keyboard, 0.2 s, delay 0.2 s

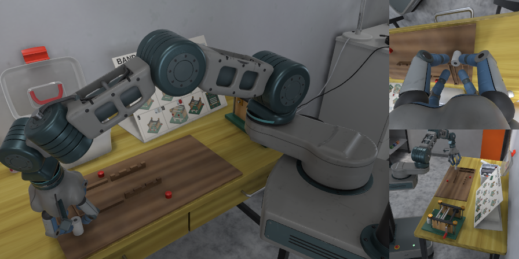R -274 554 532, 2 95 31, -96 -7 27, 36, tips 0 -28 157, 27 0 157, 0 27 157, -27 0 158. Base. Camera 624, 0 52 85, 100 0 0

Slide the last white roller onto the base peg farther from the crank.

> f11 x1
